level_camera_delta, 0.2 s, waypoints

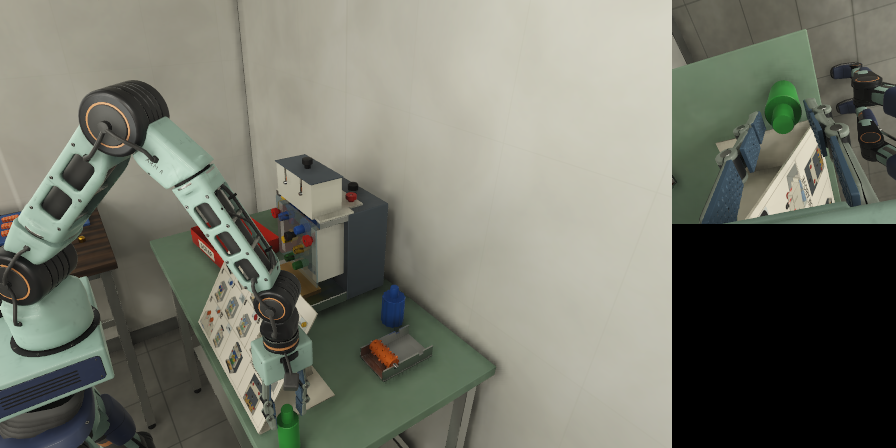R -97 730 579, 0 100 0, -84 0 -54, 50. Base. Camera 841, 0 48 88, 100 0 0

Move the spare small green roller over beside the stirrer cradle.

R500500500500500500460 B500500500
